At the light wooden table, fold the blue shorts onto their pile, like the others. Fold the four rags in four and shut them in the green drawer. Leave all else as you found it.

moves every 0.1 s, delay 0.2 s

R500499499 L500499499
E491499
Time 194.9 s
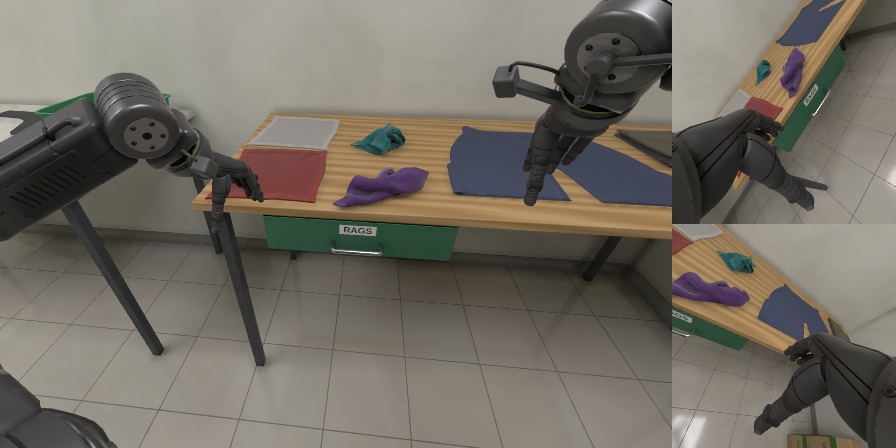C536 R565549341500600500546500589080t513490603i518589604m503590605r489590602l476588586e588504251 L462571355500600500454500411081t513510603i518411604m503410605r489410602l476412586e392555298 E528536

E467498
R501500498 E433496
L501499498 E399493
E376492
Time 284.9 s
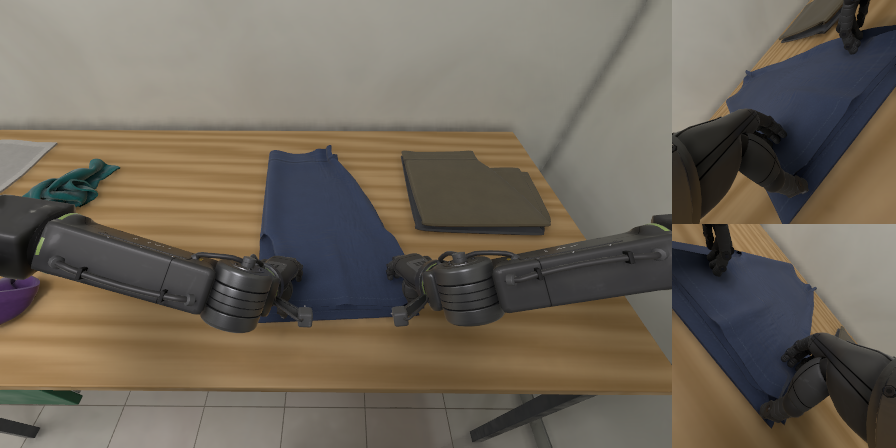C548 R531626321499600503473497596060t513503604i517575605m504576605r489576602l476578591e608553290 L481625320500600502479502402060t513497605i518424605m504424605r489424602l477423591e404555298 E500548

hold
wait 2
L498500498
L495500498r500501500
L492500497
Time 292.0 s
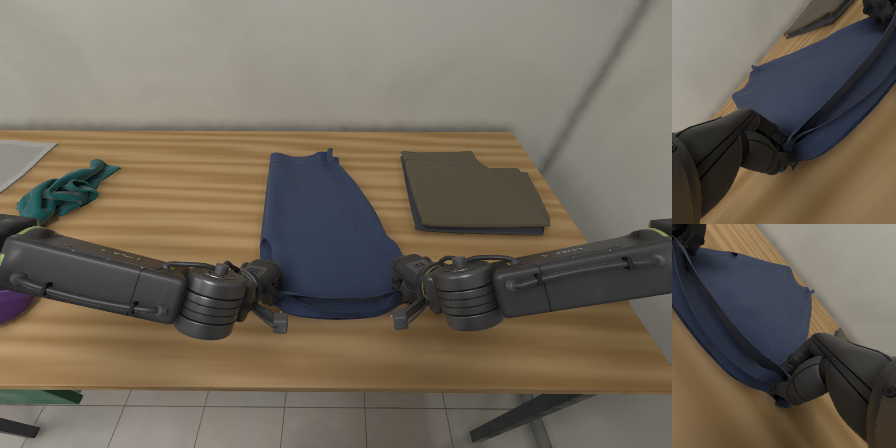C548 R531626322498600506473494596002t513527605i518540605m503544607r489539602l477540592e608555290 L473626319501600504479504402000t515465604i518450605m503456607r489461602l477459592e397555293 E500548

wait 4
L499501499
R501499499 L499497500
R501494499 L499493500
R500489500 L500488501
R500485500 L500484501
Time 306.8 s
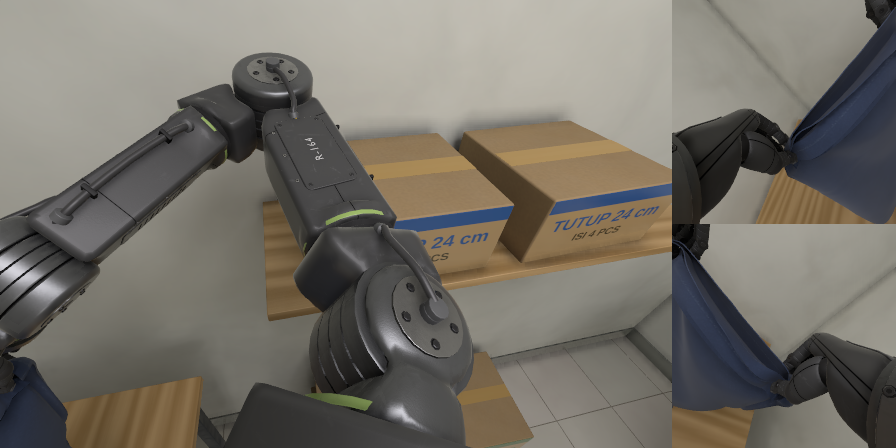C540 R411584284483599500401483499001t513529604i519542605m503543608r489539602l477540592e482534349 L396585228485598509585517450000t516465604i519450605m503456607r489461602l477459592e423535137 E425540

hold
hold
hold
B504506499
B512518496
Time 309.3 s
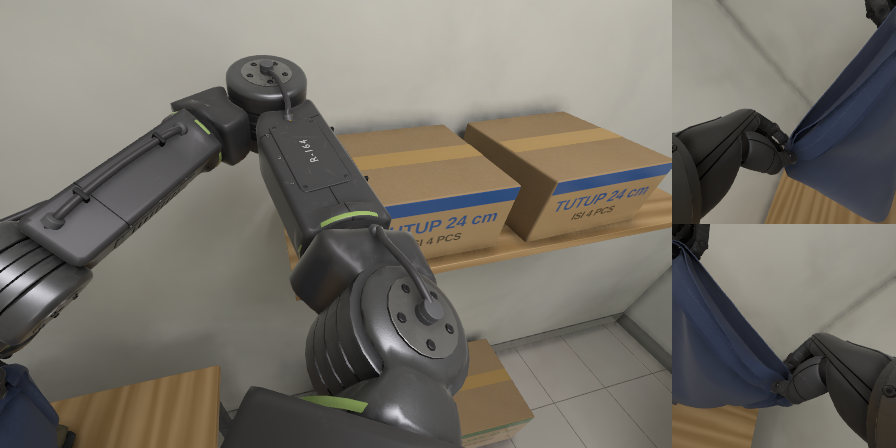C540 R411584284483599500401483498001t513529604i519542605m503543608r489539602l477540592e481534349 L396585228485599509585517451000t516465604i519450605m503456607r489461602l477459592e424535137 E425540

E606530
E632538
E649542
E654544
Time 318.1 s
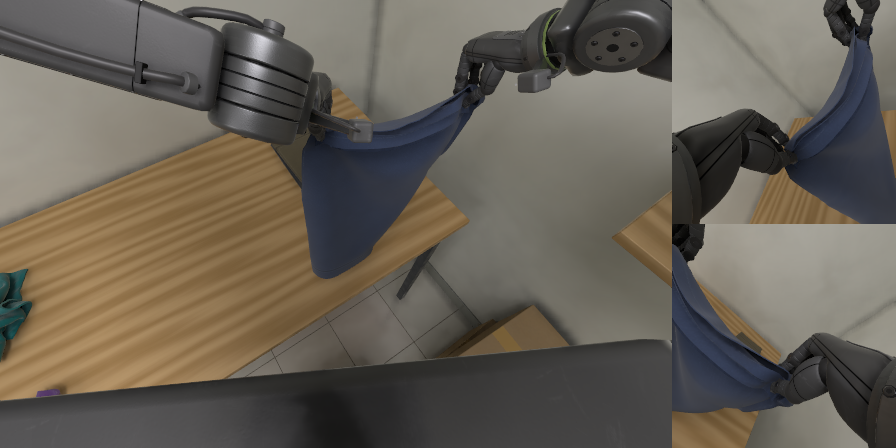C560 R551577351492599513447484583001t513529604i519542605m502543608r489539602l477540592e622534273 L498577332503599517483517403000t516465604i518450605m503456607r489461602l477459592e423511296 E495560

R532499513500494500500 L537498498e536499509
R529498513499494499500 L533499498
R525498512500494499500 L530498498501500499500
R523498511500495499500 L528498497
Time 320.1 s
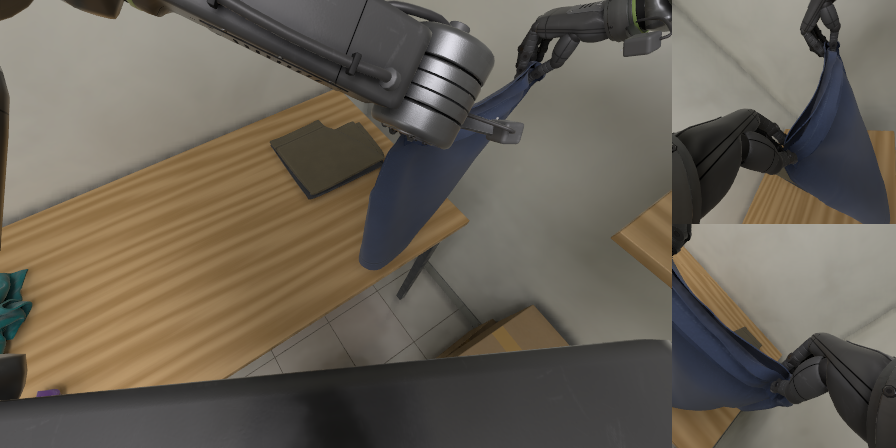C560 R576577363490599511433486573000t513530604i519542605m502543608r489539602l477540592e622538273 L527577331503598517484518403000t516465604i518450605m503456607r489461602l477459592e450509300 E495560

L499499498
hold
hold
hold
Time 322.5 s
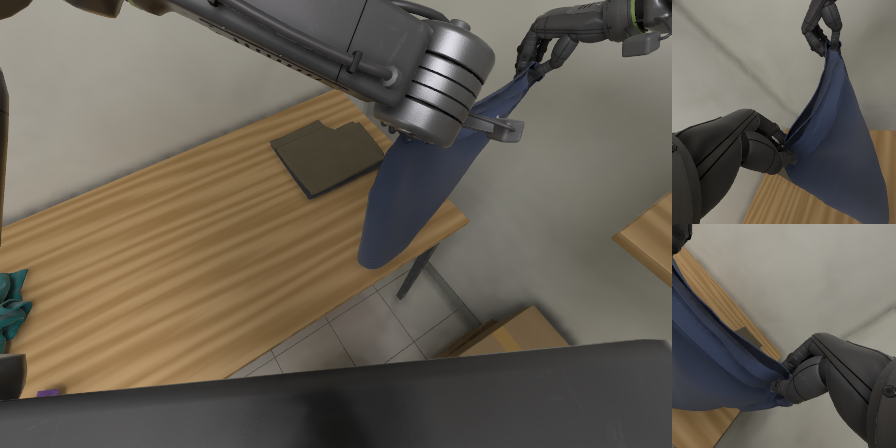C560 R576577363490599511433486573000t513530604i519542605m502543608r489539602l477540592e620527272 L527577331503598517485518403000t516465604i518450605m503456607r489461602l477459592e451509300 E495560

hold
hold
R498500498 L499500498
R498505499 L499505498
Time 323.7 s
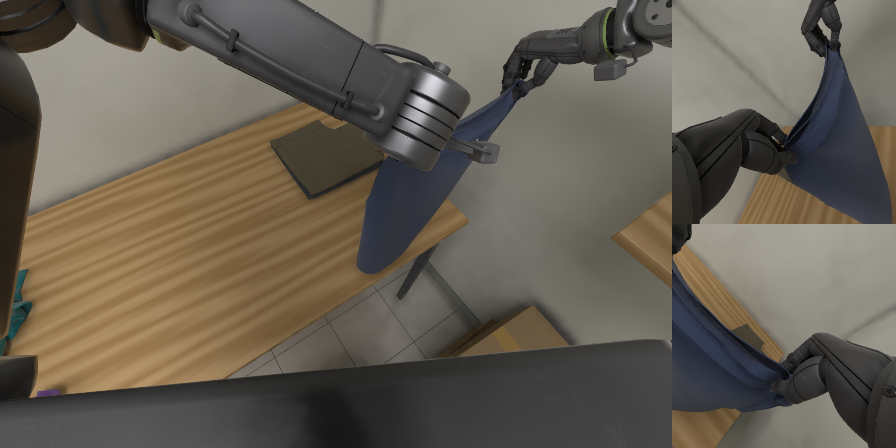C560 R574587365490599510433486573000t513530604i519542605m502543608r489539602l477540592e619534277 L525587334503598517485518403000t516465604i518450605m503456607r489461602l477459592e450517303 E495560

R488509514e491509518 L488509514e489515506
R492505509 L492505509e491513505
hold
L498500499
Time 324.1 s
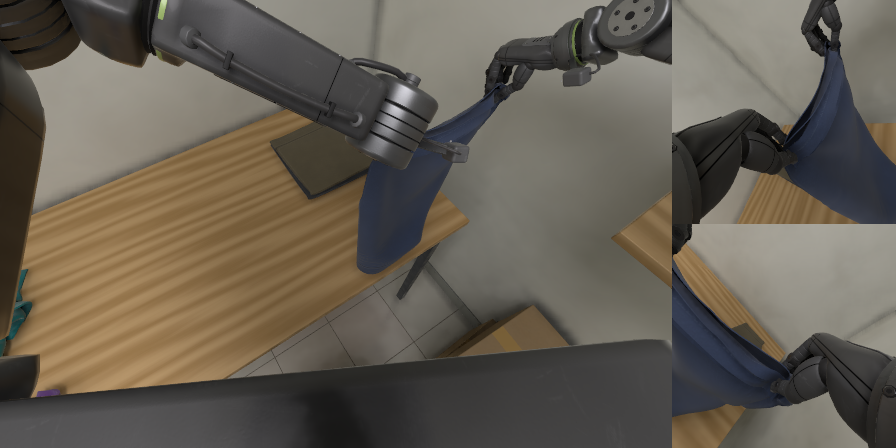C560 R570592371490599510433486573000t513530604i519542605m502543608r489539602l477540592e617536283 L522592340503598517485517403000t516465604i518450605m503456607r489461602l477459592e447521305 E495560

hold
R499499497
hold
R497501500 L497501501
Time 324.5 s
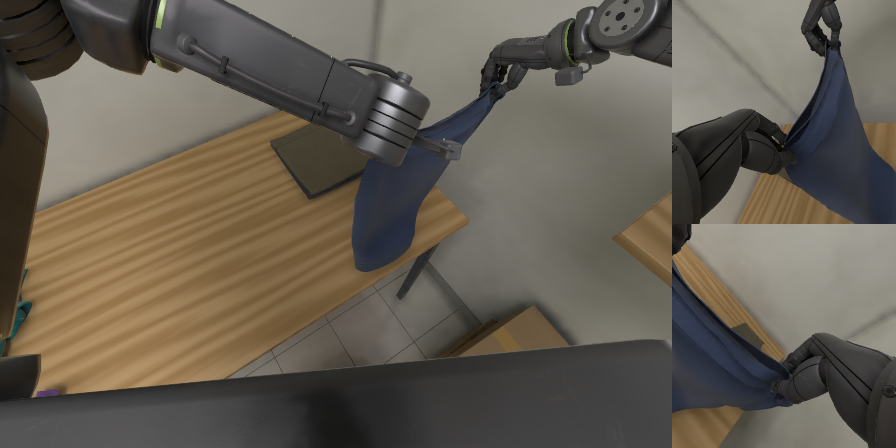C560 R570592372490599511433486573000t513530604i519542605m502543608r489539602l477540592e617537283 L521592340503598517485518403000t516465604i518450605m503456607r489461602l477459592e446521305 E495560

R495506505e496507508 L494506505
R492512510501500500500e493511513 L491512510501499500500
R488518515501500501500 L488518515501498500500
R486521518502501502500 L486522518501497500500
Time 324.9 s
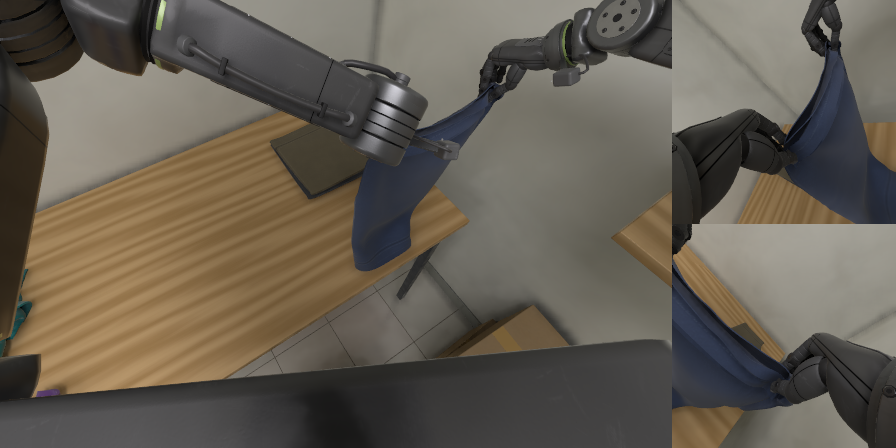C560 R569594373490599511433486573000t513530604i519542605m502543608r489539602l477540592e616538285 L520594342503598517485518403000t516465604i518450605m503456607r489461602l477459592e446523306 E495560

R484524520 L484525521501497500500
R484526522502502501500 L483526522502496499500
R483527522502501501500 L483527522502496499500e491532507
R483526522503501501500 L483526522502496499500e490533506
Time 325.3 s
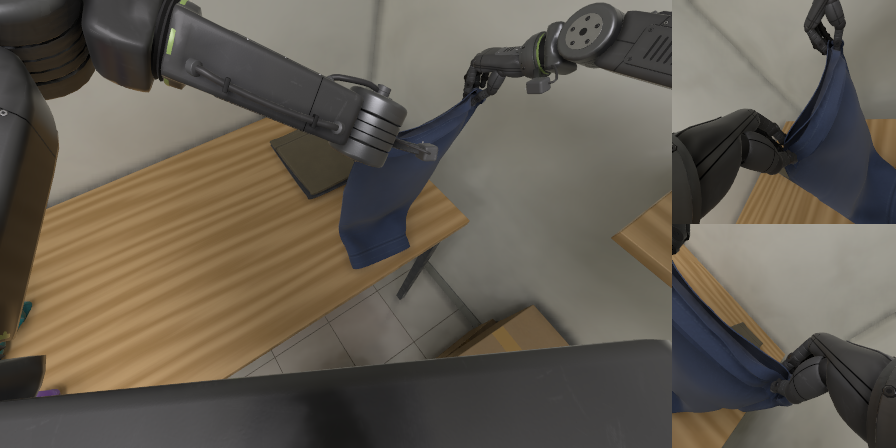C560 R565602380489599512434484573000t513530604i519542605m502543608r489539602l477540592e610543293 L516602348502598518488519402000t516465604i518450605m503456607r489461602l477459592e444529308 E495560

R484525521503501502500 L484525521501497500500e489536505
R485523519 L485523519501497500500e490533503
R488519515502501501500 L487520516
R490514511 L490515512501498500500
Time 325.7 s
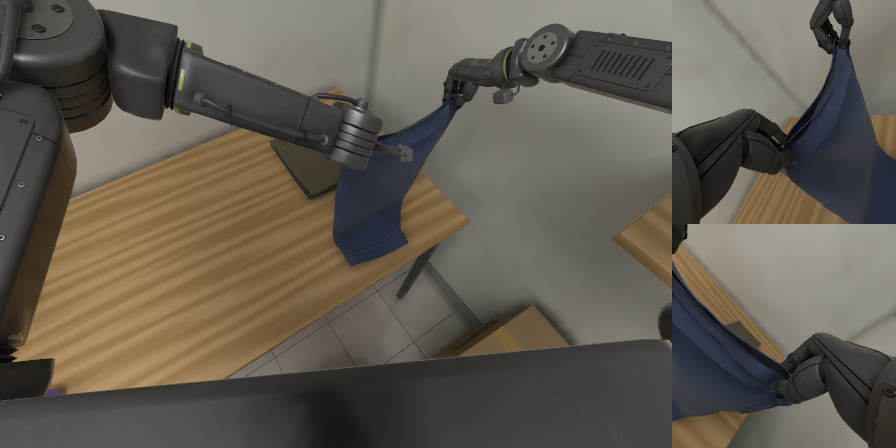C560 R560612388487598514435481574000t513530604i519542605m502543608r489539602l477540592e603550300 L511611357502598520492520402000t516465604i518450605m503456607r489461602l477459592e440541309 E495560

R494507505501501500500 L494508506
R497502501
L499499498501500500500
hold
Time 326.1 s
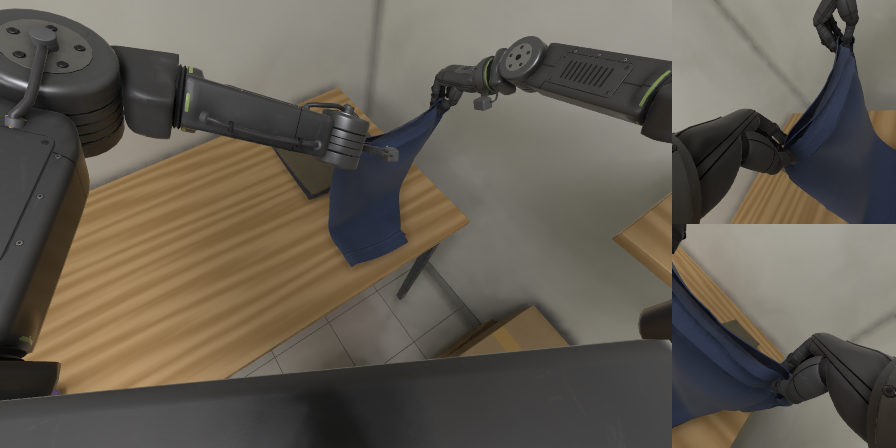C560 R557617392487598516436479574000t513530604i519542605m502543608r489539602l477540592e600553302 L508617361501598520494520402000t516465604i518450605m503456607r489461602l477459592e440545309 E495560

hold
hold
hold
R497498499
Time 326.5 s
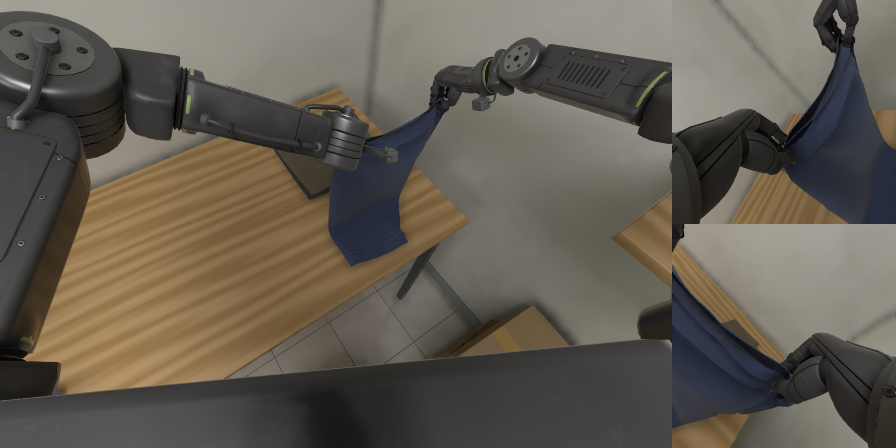C560 R557617393487598516436479574000t513530604i519542605m502543608r489539602l477540592e600553303 L508617361501598521494521402000t516465604i518450605m503456607r489461602l477459592e439545310 E495560

R497497499
hold
hold
hold
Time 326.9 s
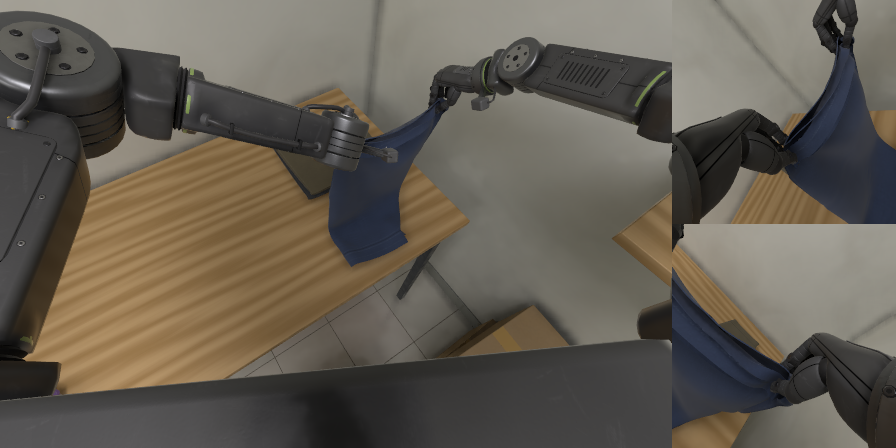C560 R556617393487598516436479574000t513530604i519542605m502543608r489539602l477540592e600553303 L508617361501598521494521402000t516465604i518450605m503456607r489461602l477459592e440545310 E495560

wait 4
R499499497
R500498495 L499499497 B501500501
R501498492 L500499494 B503499503
R503498490500501500500 L502499491500501500500 B506498505
R505499487500502500500 L503499489 B509497506
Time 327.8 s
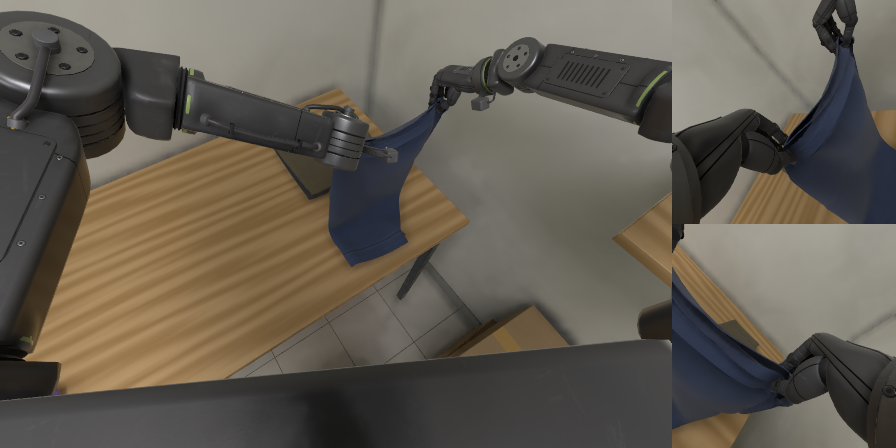C560 R557616392487598516436479574000t513530604i519542605m502543608r489539602l477540592e600553303 L508617361501598521494521402000t516465604i518450605m503456607r489461602l477459592e440545310 E495560

R506500484500502500500 L505499487500502500500 B511496508
R508499481500502500500 L505499485500502500500 B512495509
R508499478500502500500e514489488 L506499482500503500500 B513495510
R509497475500502500500e514487487 L506499480500503500500e502499500 B514495511
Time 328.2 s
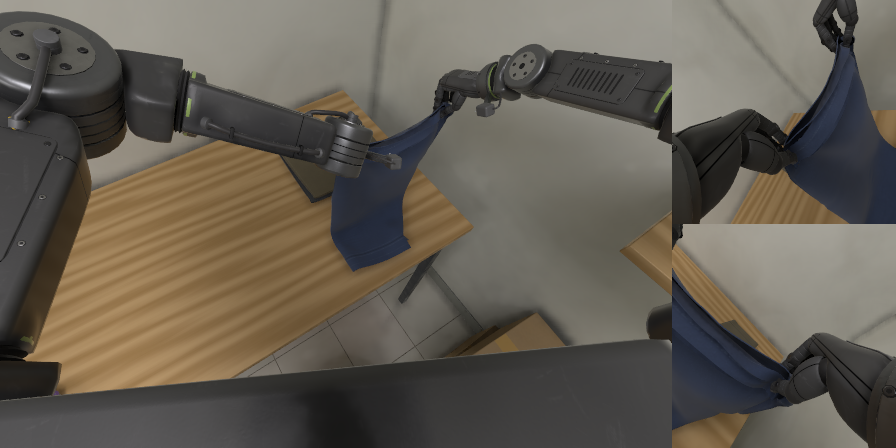C560 R559617387487598516438479576000t513530604i519542605m502543608r489539602l477540592e605551299 L510617357501598521492521403000t516465604i518450605m503456607r489461602l477459592e440545310 E495560

R508498474500502500500 L506499479500503499500e502497500 B515495512
R508499474500502500500 L505499479 B515495511
R508499476500503500500 L506499481500502500500 B515495511
R508499476 L506499481500503500500 B514495511
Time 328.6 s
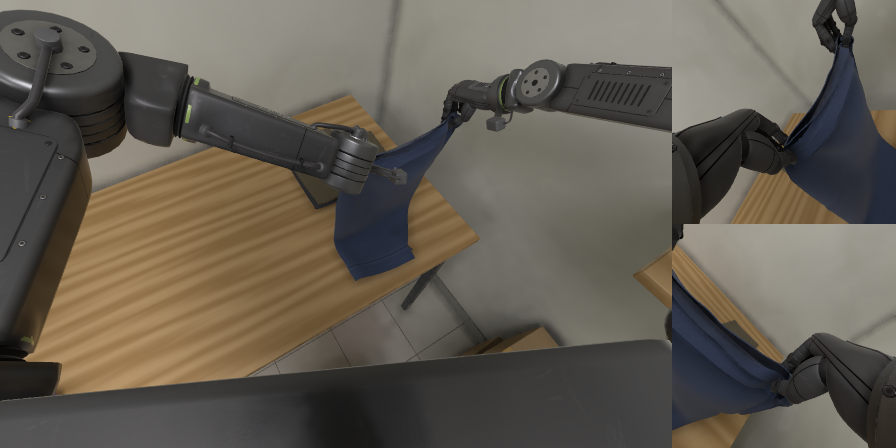C560 R562616379487598517440479577000t513530604i519542605m502543608r489539602l477540592e610546294 L512617350502598521489521403000t516465604i518450605m503456607r489461602l477459592e440545310 E495560

R507498477499502500500 L506499482 B513495510
R505498479499502500500 L504499483500502500500 B511496508
R504498482 L503499485500502500500 B510497507
R502498485 L501499488 B507498506
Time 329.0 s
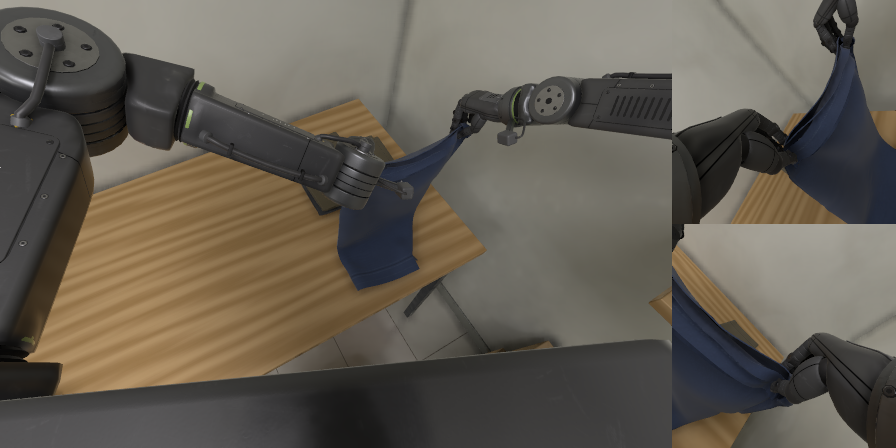C560 R565617372487598517443479579000t513530604i519542605m502543608r489539602l477540592e614542288 L514617344503598521487521403000t516465604i518450605m503456607r489461602l477459592e441545310 E495560

R501498489500501499500 L500499492 B505498504
L500499495
R499498495
hold
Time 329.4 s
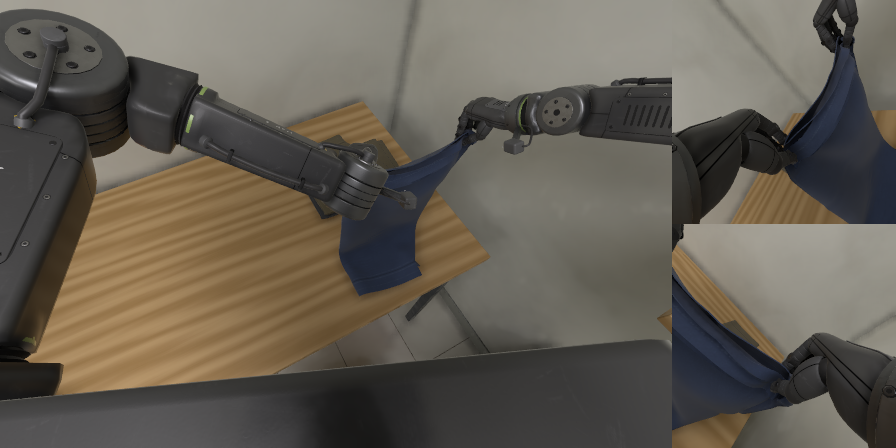C560 R567616368488598517444479580000t513530604i519542605m502543608r489539602l477540592e615539286 L515617341503598521485521403000t516465604i518450605m503456607r489461602l477459592e442545310 E495560

hold
hold
L498499499
hold
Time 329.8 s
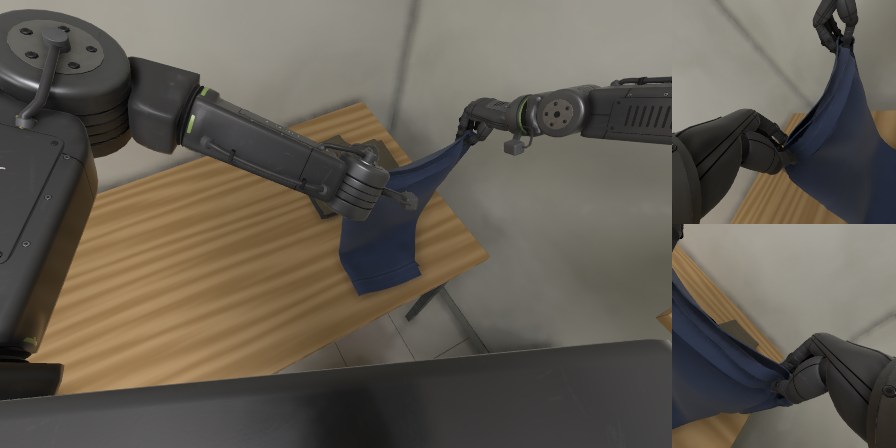C560 R567616368488598517444479580000t513530604i519542605m502543608r489539602l477540592e615539287 L515617342503598521485521403000t516465604i518450605m503456607r489461602l477459592e441545310 E495560

hold
hold
hold
hold
hold
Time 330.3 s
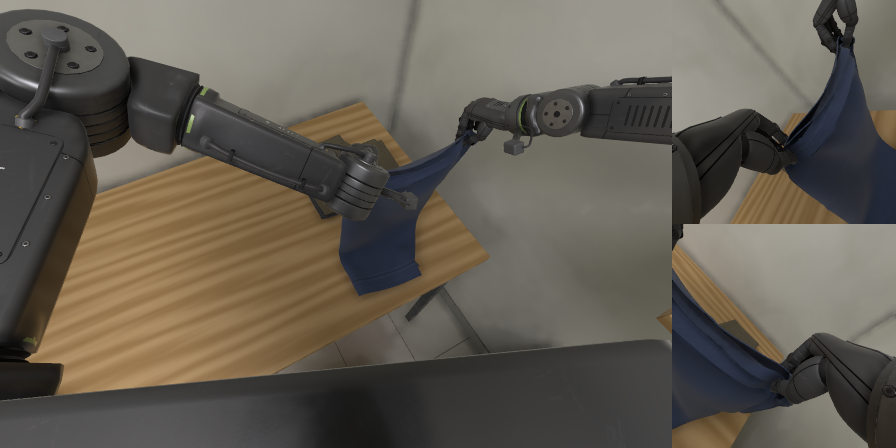C560 R567616368488598517444479580000t513530604i519542605m502543608r489539602l477540592e615539287 L515617341503598521485521403000t516465604i518450605m503456607r489461602l477459592e441545310 E495560

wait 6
R496503502 L497504503
R494509507e496515508 L495509508500499500500
R492515513501500500500e495524510 L493515514
R491518517501500501500 L491518517500498500500
R491520519 L490521520
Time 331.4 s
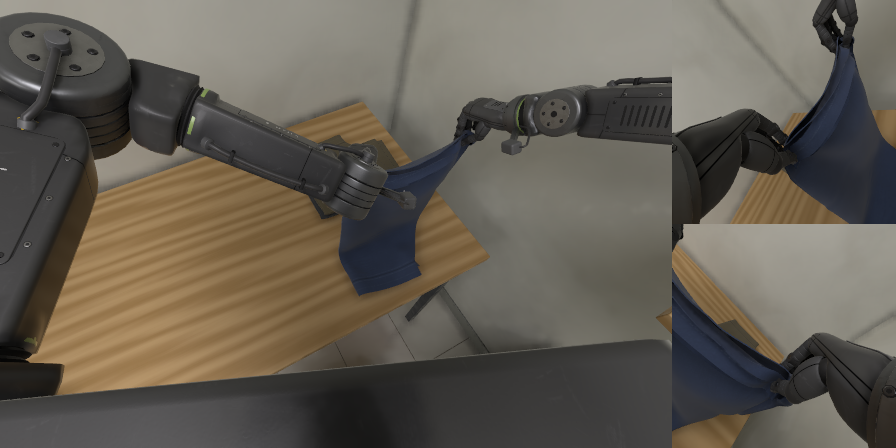C560 R566618370488598517444479580000t513530604i519542605m502543608r489539602l477540592e614542289 L514619343503598521486521403000t516465604i518450605m503456607r489461602l477459592e441547310 E495560

R490522520501500501500 L490522521500498499500e497522499
R490523520502500501500 L489523522500498499500e495528498
R489523521 L489523521501497500500e496529497
R490522520 L489522521e499527497
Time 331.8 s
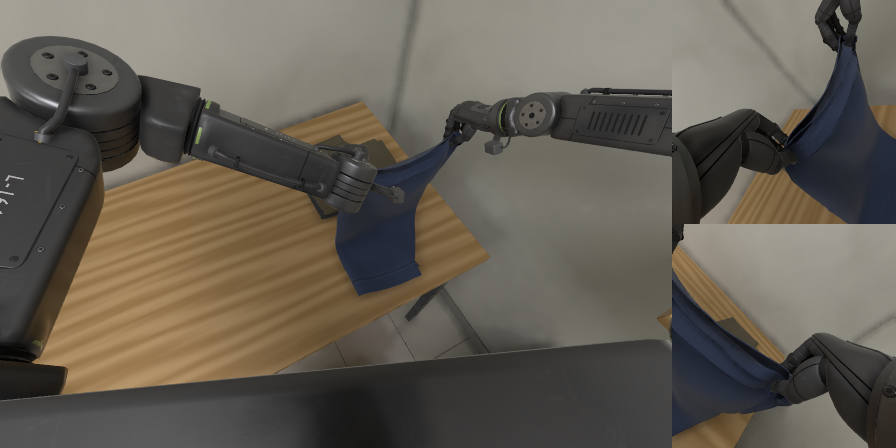C560 R563626377487598518444478580000t513530604i519542605m502543608r489539602l477540592e609553294 L512626351503598520488520403000t516465604i518450605m503456607r489461602l477459592e440554310 E495560

R490521519 L490521519501498500500e499527496
R492518516502500500500 L491518517
R493514513 L493514513500498499500
R496508507 L495508508
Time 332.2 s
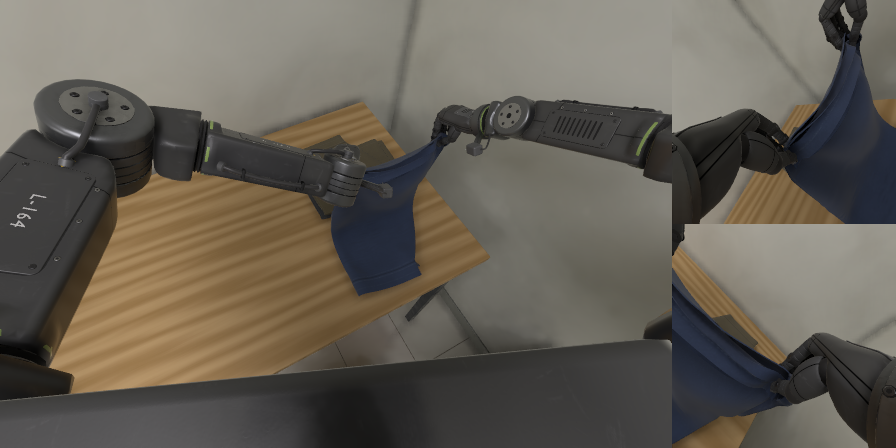C560 R560634385486597518444477579000t513530604i519542605m502543608r489539602l477540592e603563298 L508634358502598521490521403000t515465604i518450605m503456607r489461602l477459592e439563308 E495560

hold
R499499499
L499499498
hold
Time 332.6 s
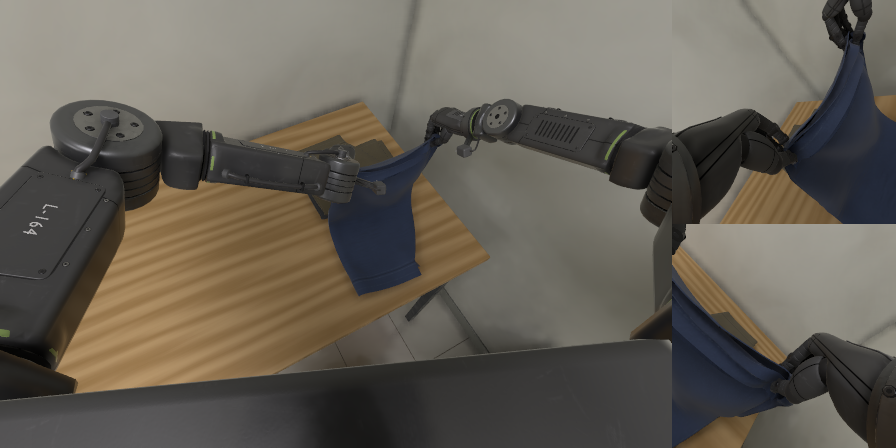C560 R559638388486597520444476579000t513530604i519542606m502543608r489539602l477540592e601567299 L507638362502598520492521402000t515465604i518450605m503456607r489461602l477459592e439565308 E495560

hold
hold
hold
hold
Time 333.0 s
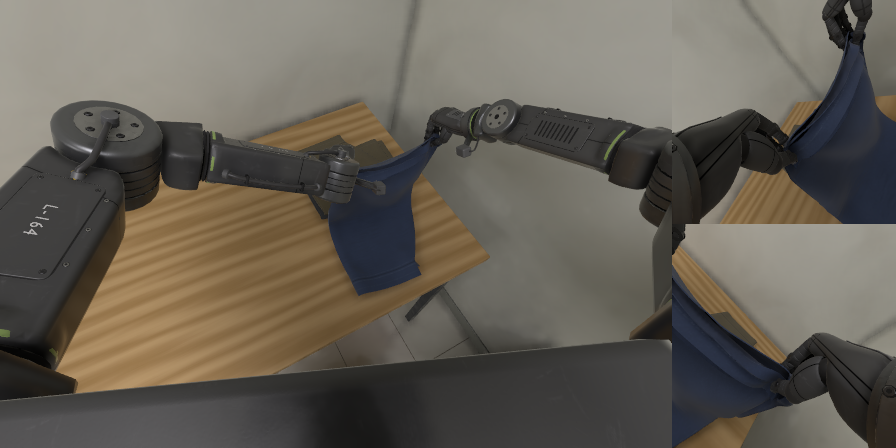C560 R559638388486597520444476579000t513530604i519542606m502543608r489539602l477540592e601567299 L507638362502598521492521402000t515465604i518450605m503456607r489461602l477459592e439565308 E495560

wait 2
R499497498e499502501 L499498498e500501501
Re500502501 Le499502501
Re502503501 L499498499e498504501
Re502504501 Le498506502
Re503505501 Le497507502
Re503506501 Le496508502
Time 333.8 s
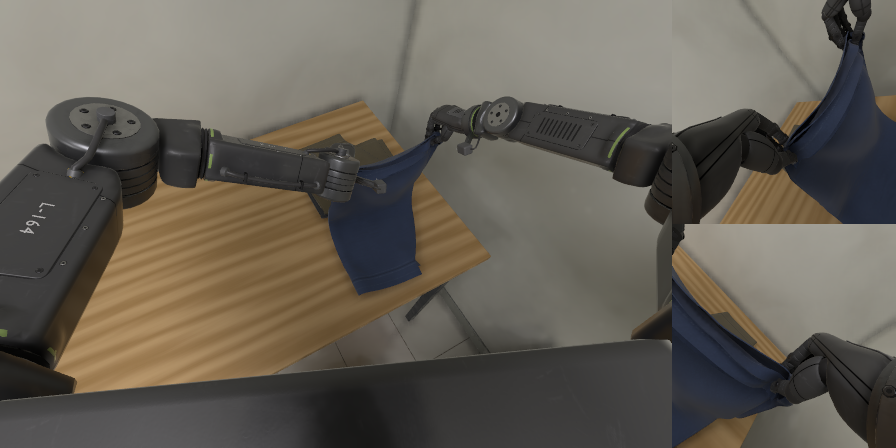C560 R559635388486597520444476579000t513530604i519542606m502543608r489539602l477540592e602565299 L507635362502598521492521403000t515465604i518450605m503456607r489461602l477459592e439564308 E495560

Re504507500 Le496509502
Re503508500 Le496509502
Re503509500 Le496510501
Re503510499 Le497510501
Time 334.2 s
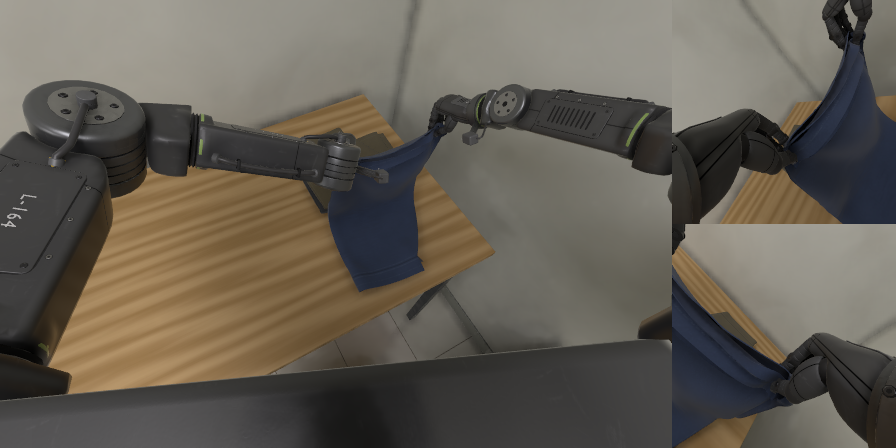C560 R559627388486597520444476579000t513530604i519542606m502543608r489539602l477540592e604558299 L507627362502598521492521403000t515465604i518450605m503456607r489461602l477459592e437559309 E495560

Re502510499 Le498510501
Re501509500 Le497509500
R498499498e500508500 Le499506501
Re500507500 L499500498
